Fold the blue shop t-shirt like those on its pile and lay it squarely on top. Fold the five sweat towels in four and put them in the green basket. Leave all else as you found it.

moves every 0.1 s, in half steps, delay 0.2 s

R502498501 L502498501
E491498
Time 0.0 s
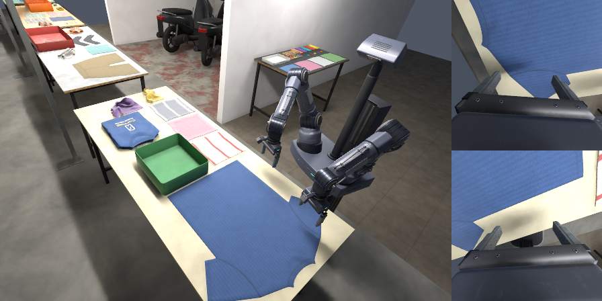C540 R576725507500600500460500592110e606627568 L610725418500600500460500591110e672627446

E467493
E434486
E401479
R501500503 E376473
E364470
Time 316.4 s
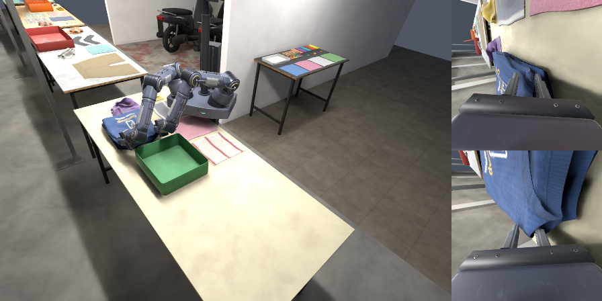C540 R354744552430556544547583470032e408658583 L400744592448555566534584457032e462646583

hold
hold
R505500496 L507500496
R510500491 L512500491
R515500486 L517500485
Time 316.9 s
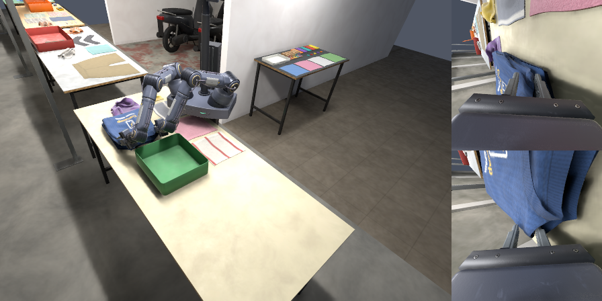C540 R354744552430556544547583470033e407658583 L400744592449555565534583456033e461646583

R516498483 L518500483
R517498481 L518498483
R518498483 L518498483
R520496482 L519498480
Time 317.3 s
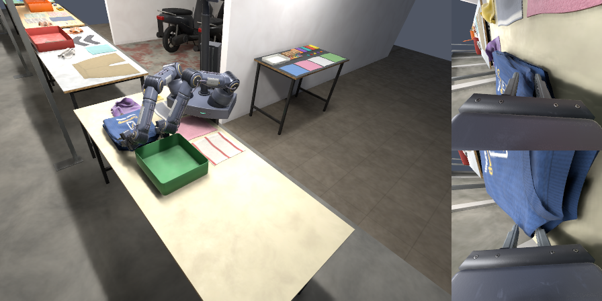C540 R356743549430556544547583470034e409660582 L403744589449555566534583456033e463646582

R519496480 L521496480
R519496478 L521496478
R519494480 L521496480
R519492480 L519494480
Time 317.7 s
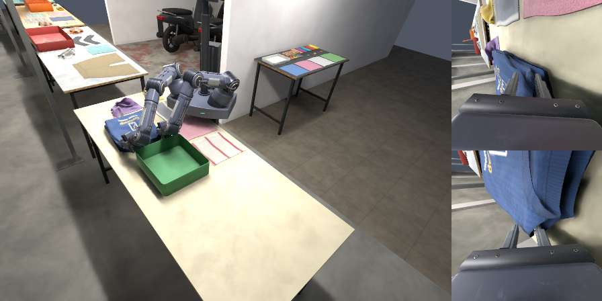C540 R360743545430556544547583470034e410663582 L407743584449556565534583456034e465645580

R518490483 L517490481498500499500e504496499
R515484488497500497500 L513482486495500497500e500486506
R511476493496500495500 L508474492495500497500e501478510
R509470493496500495500 L509472493495500497500
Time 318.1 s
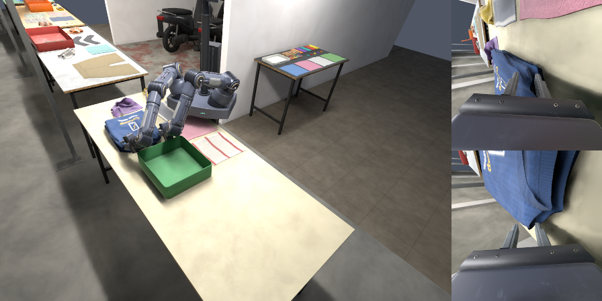C540 R363742540430556544548583470034e412667581 L411742580449557565535582455034e467645579

R509472493496500495500 L509474493495500495500
R509472493496500495500 L507472494495500495500
R507472496496500495500 L507474494495500495500
R507474496496500495500 L509476493495500497500
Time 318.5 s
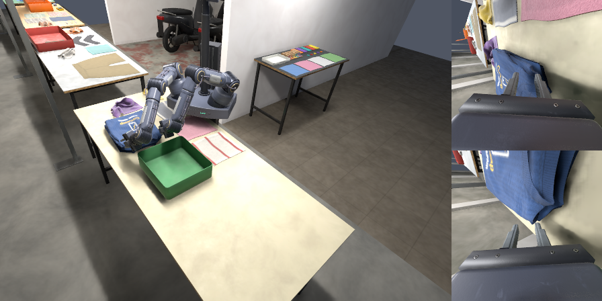C540 R365737539432560542551580468034e412662582 L412737578450560563537580453034e468639581

R507476496496500495500 L507476494495502497500
R507478496496500495500 L507476496495502497500
R507478496496500495500 L507478496495500497500
R507480496 L507480494497500497500
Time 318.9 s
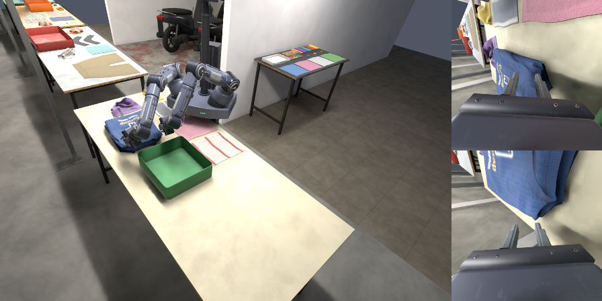C540 R366732537435564541554577466034e412657582 L413732577452564561539577450034e469634584

R505482496497500497500 L505484496497500497500
R504488499 L504490499
hold
hold
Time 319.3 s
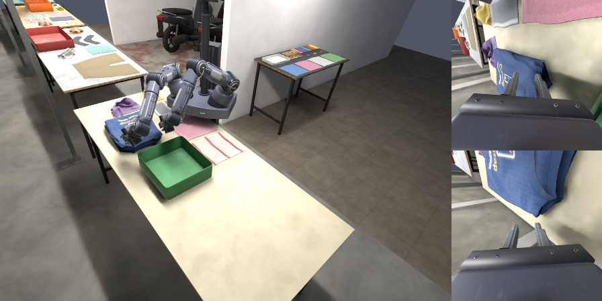C540 R367727536437567539557574464034e411654583 L414728575454567559541574447034e469630586

hold
L501498502
R501496504 L502496501
R503486510498506499500 L508486500496504499500
R507472517495512495500 L514474498493508498500
R508462523492516492500 L518462497491512496500
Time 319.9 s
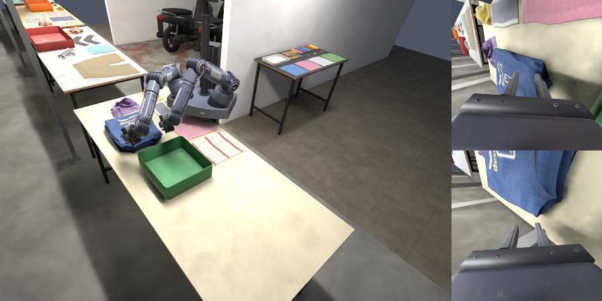C540 R368727536437567539557574464034e411653583 L414727575454567559541574447034e469630586

R509456526490520492500 L522456496488516495500
R510450530490524492500 L526450495486518494500
R511444534489524491500 L528446495486518494500
R512440536487526489500 L531442492486520494500
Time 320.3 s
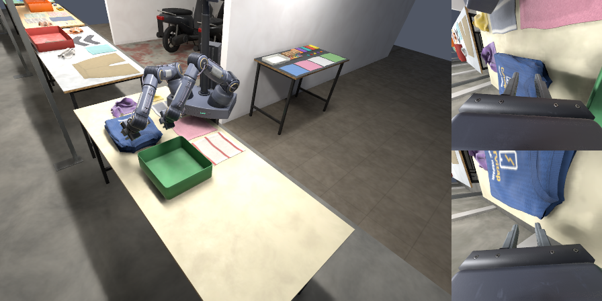C540 R369720540445572542555569454034e409645586 L418720574461572558538570439034e471624590

R512440536487528489500 L531440493486520494500
R512440536487528489500 L531440492483520492500
R513438534487528489500 L529438492483520492500e507472533
R513438534487528489500 L531440492486520494500
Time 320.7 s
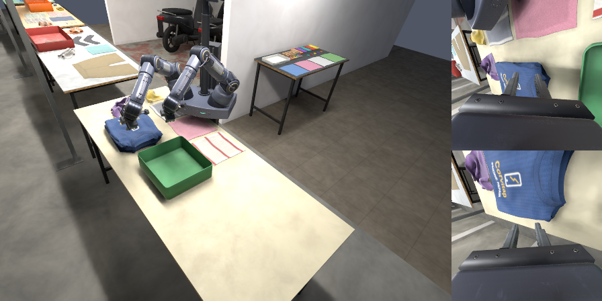C540 R371710546457579544551562440034e404632593 L423710573471578555533562429034e474616596

R511444532489526491500 L529444494486520494500
R510448530489524491500 L527448493486518494500
R511454526490520492500 L523454494488516495500
R510460522492518492500 L521460494491514496500
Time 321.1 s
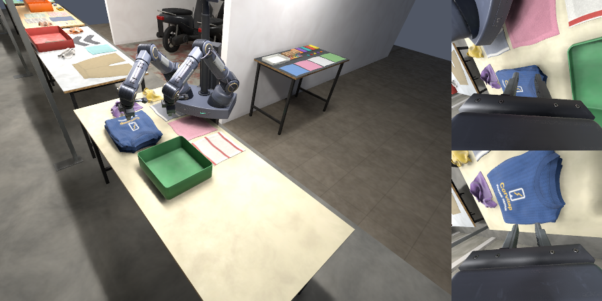C540 R373696554474586543540550424034e400621603 L430696570484586548523550417034e476610603

R509468516494514493500 L518468497493510496500
R505480511497510497500 L512480497495506497500
hold
hold
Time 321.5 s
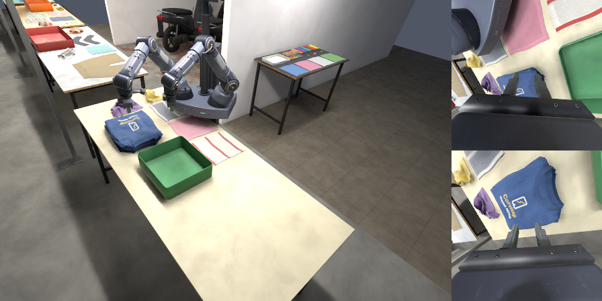C540 R375688558485590540532543416034e397614610 L434687569492590542516543411034e479607606

hold
hold
hold
B499502499
B498508494
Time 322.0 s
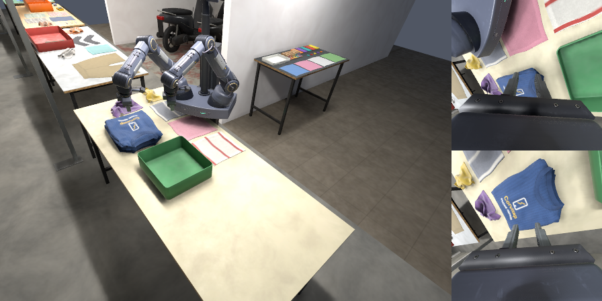C540 R375687559486590540531543415034e397614610 L435687569493591542516542411034e479606607

L503498503 B496516487
B493525480
B490534474
B488542468
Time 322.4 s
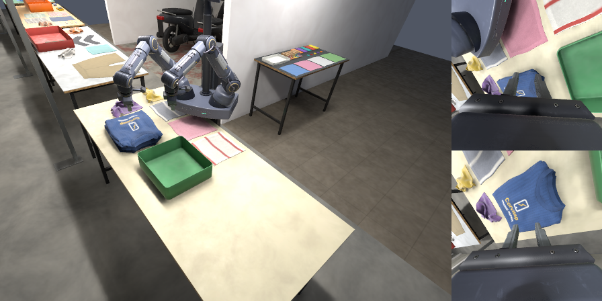C540 R376687561487590540529543414034e399614611 L436687570494591542513542410034e481606607

B487548463
B486555458
B485558455
B484563451
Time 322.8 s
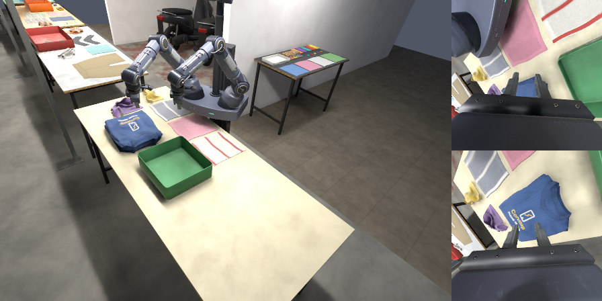C540 R386687571491590542520543412034e413614619 L447687574498591542504542410034e494606606

B483567448
B483570446
B483570446
B483568447
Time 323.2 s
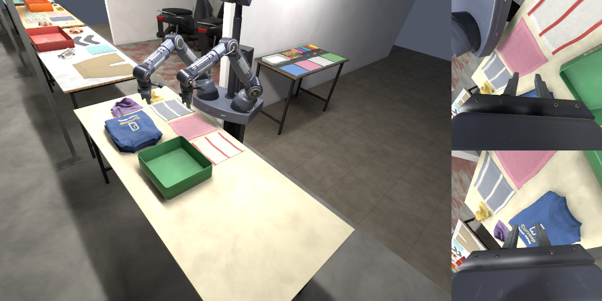C540 R399687582496591542509543410034e433614627 L459687578503591542493542410034e512606603

B483567448
B484563452
R501498502 B485559454
B486555457
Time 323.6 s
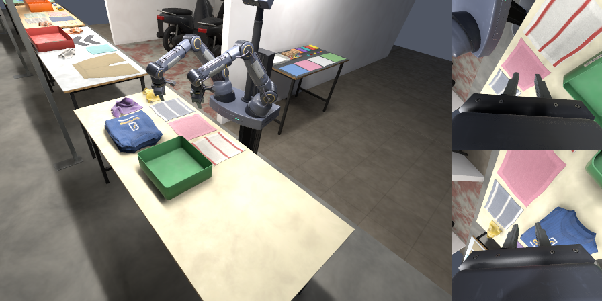C540 R419687595503590542493543410034e458614632 L478687579511591541477542412034e531607596

B487549461
B488542467
B491534474
B493526481
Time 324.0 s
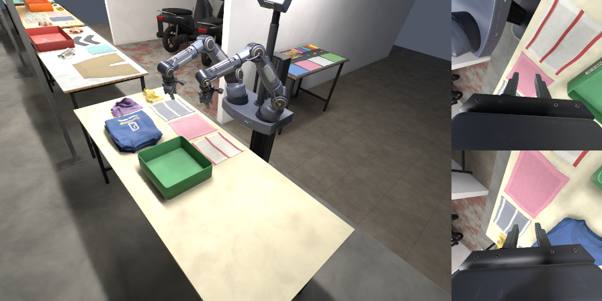C540 R434687601509590542482543411034e478614634 L491687579516591540466542416034e546607589

B495517487
B497508494
hold
hold
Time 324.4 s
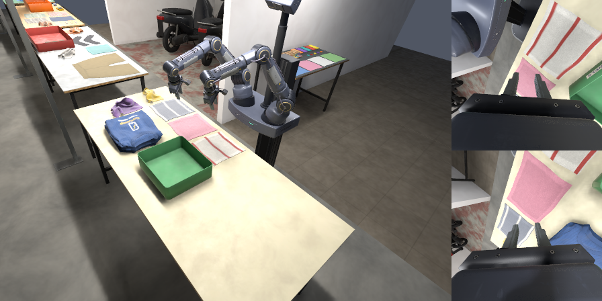C540 R441687603511590541477543412034e488614633 L496687578518591539462542418034e554607584

hold
hold
hold
R503500500 L503500500
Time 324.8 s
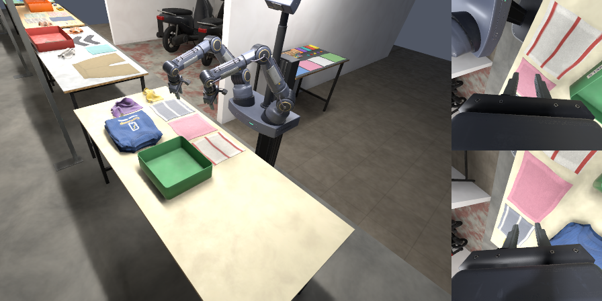C540 R441687604511590541477543412034e489614633 L496687578518591539462542418034e554606584

R503510500e497514497 L503510500e497514497
R502524501e498530499 L503526500e498530499
R502540501e498544499 L503540500e497544500
R503550500e497548497 L502550501e496548499
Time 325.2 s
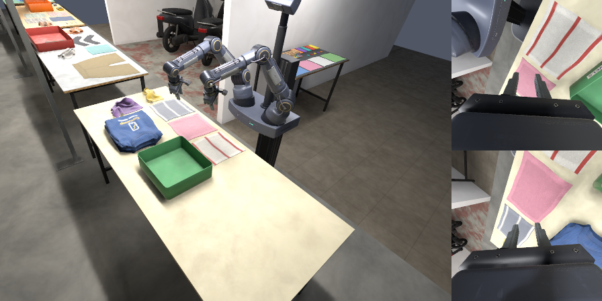C540 R441689604511591541477542412034e489615633 L496688578518591539462542418034e554607584

R504552501e498546496 L502552501e494546498
R504546501e498546496 L504546501e496544499
R503540500e498544499 L503540500e498544499
R503538500e498544499 L503538500e498544499
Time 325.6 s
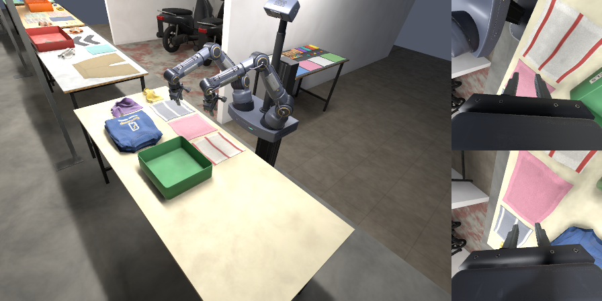C540 R441698604511590541477543412034e488624633 L496698578518591539462542418034e553616584

R502540501e498546499 L503542500e498546499
R503538500e500544497 L503538500e498544499
R503532500e501544498 L503532500e500542500
R503518500e500532500 L503518500e501532498
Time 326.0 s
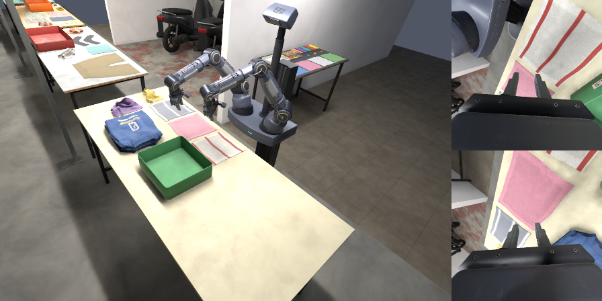C540 R441708604511591541477543412034e488633633 L496708578518591539462542418034e554625584

hold
hold
hold
hold
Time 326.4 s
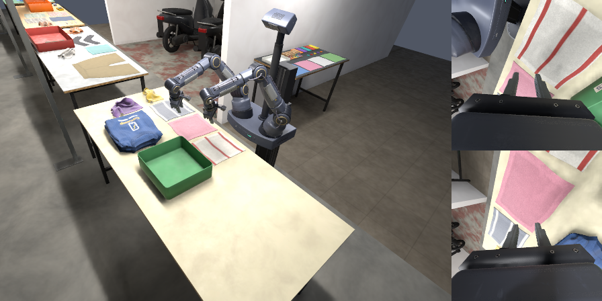C540 R441712604511590541477543412034e489639633 L496712578518591539462542418034e554632584

L502500501
R503498503
R505500507497504500500
R506504515493510502500e496492523
R511508525491516505500e495486543
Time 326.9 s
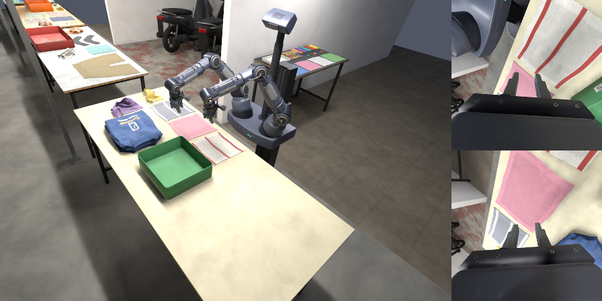C540 R441712604511591541477542412034e489639633 L496712578518591539462542418034e554631584

R517512533488522505500e497478560
R524510536484526507500e501474574
R532508537481530510500e510470584
R543506536480532512500e521470590
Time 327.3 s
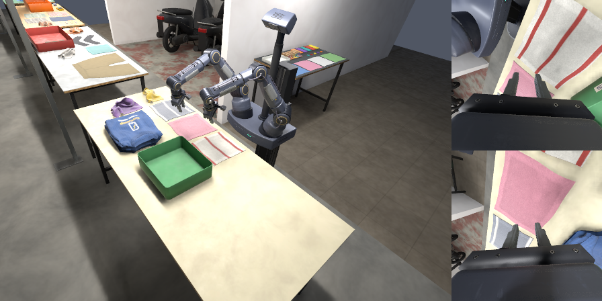C540 R443714609513594532464535413034e488636642 L496712578518591539462542418034e554631584

R548502533480532512500e529470590
R552500531481534513500e537470586
R555498528481532513500e545474577
R556498523484528513500e550478568
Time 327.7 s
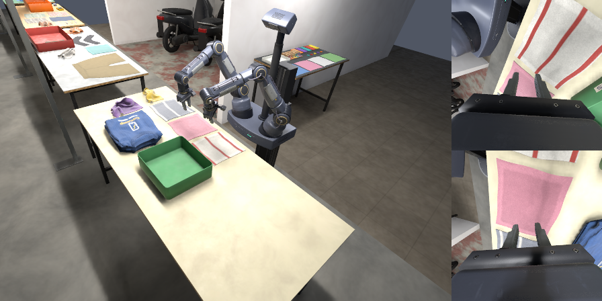C540 R452715617510598515442518420034e492629661 L496712578518591539462542418034e554632584

R551498520488524511500e547482553
R542498515489520509500e540486539
R532498511494514508500e531490529
R522500508496508505500
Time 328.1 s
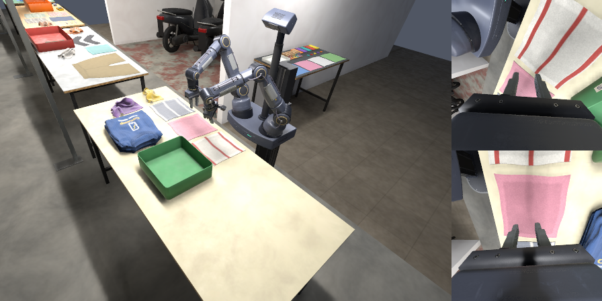C540 R463715622503600503426504433034e503624676 L496712578518591539462542418034e554632584

hold
hold
hold
hold
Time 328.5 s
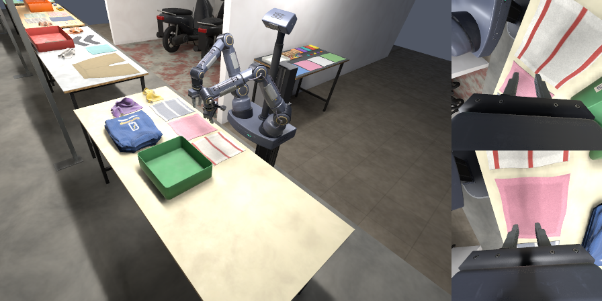C540 R466716623500600500423500437034e508622680 L496712578518591539462542418034e554632584

L504498498502502501500
L507500495500506503500
L509502489502508504500
L510502485505512507500
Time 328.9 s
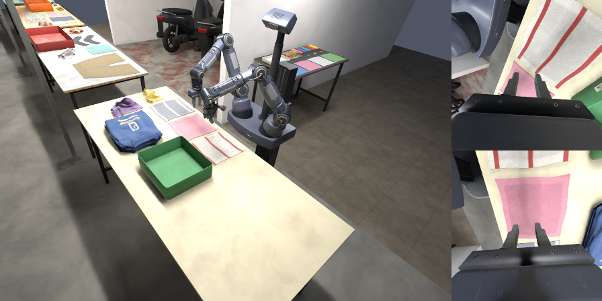C540 R466716623500600500423500437034e508622680 L496712578518590539461543418034e554632584

L513502482506518508500
L515504479505524509500
L518504476505528512500
L522506471508530515500e514494465
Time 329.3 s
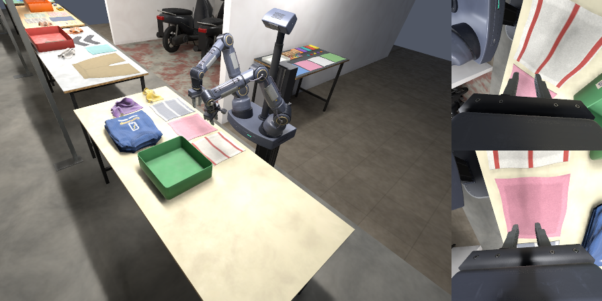C540 R466716623500600500423500437034e508622680 L498713575517590540450543424034e555631581

L524506468509534518500e516494459
R503498500 L525506464507538519500e519496459
L528506463509542521500e521496460
L529506462510546522500e522496458
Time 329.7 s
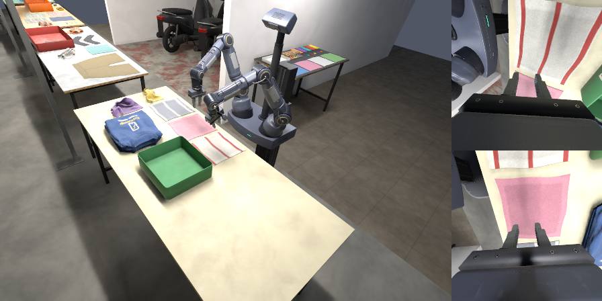C540 R466716623500600500423500437034e508622680 L502714569517590540429539441034e558630575

L532506462509550523500e526496459
L535508461508554528500e529496459
L536506460508556528500e533494460
L536506460507558529500e535496461
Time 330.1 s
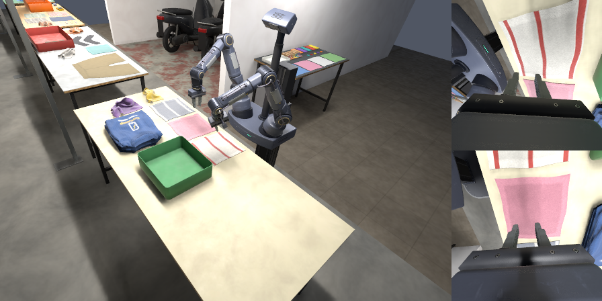C540 R466716623500600500423500437034e508622680 L508716560515590541408528472034e563629566

L537506458506560531500e538496461
L539504460506562531500e541496464
L541502461504566532500e544496466
L541504461503566531500e546496470
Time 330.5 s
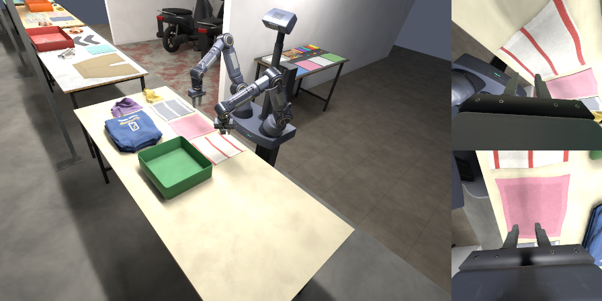C540 R466716623500600500423500437034e508622680 L515717553513591539401510509034e571628558

L541502461500568531500e546496473
L541502461500570531500e548496477
L541500464498568530500e547496482
L541500464495570527500e547496484
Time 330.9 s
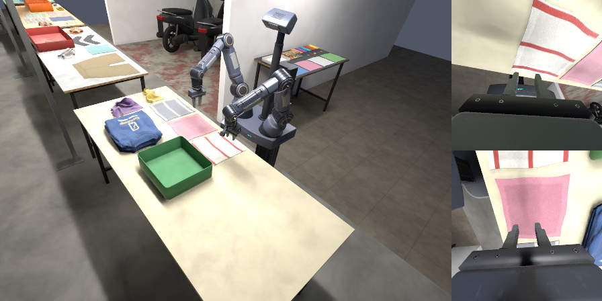C540 R466716623500600500423500437034e508622680 L524718543509593535422485560034e581627551

L540498465493570528500e547496487
L538498467492570525500e546496492
L537496468492566522500e542496496
L534496471489564519500e541496498
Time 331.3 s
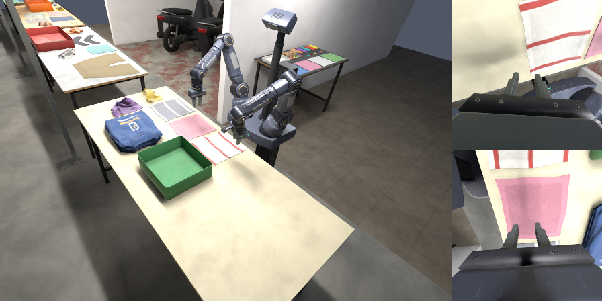C540 R466716623500600500423500437034e508622680 L532718537506596528459476588034e592626548

L534496471487564518500e540496502
L533496473488562514500e536496504
L531494476490558512500e533496504
L528494479488554511500e532496506
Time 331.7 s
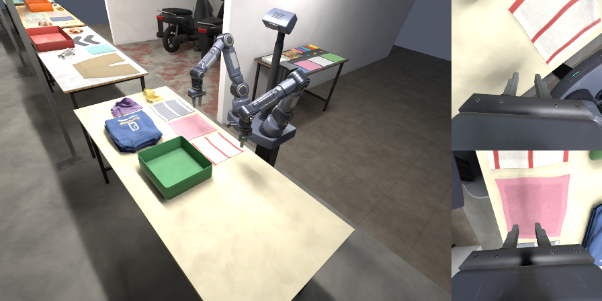C540 R466716623500600500423500437034e508622680 L539718530503598519508481598034e601625548

L527494481488550508500e528496507
L524494481489546507500e522498508
L521494484491542505500e519498508
L519496487490536502500e518498507
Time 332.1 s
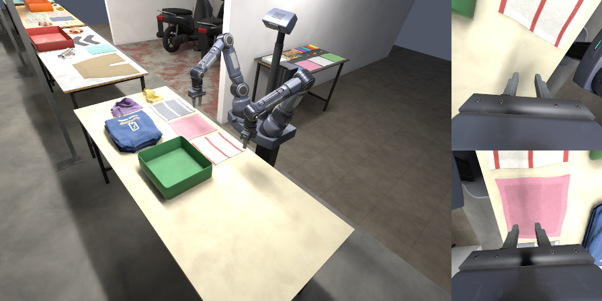C540 R466715623500600500423500437034e508622680 L545717525501600509551492586034e608624549

L516496490492530501500
L513496490493524502500
L511496493494520500500
L508496496497514500500
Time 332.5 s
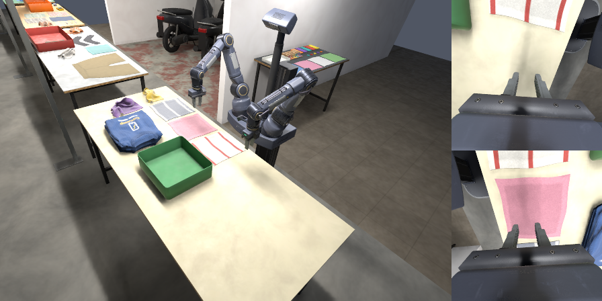C540 R466716623500600500423500437034e508622680 L549716522500600502571498570034e612623551

L506498500497508500500
hold
L502498501500502500500
hold
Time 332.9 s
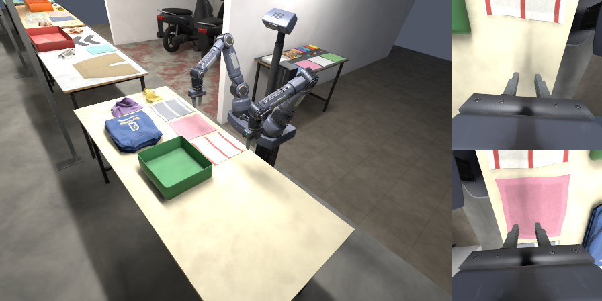C540 R466716623500600500423500437034e508622680 L550716521500600500577500564034e613623552

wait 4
L502500501
hold
hold
hold
B503499500
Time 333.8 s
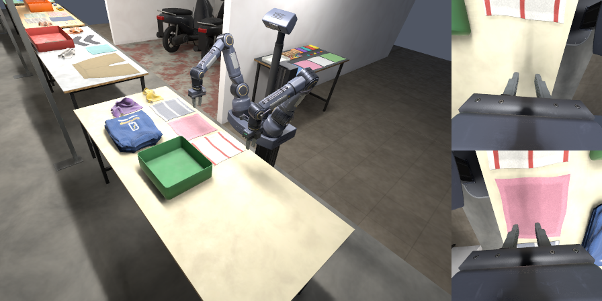C540 R466716623500600500423500437034e508622680 L550716521500600500577500563034e613623552

B512496499
B524492497
B530491496
B523493497
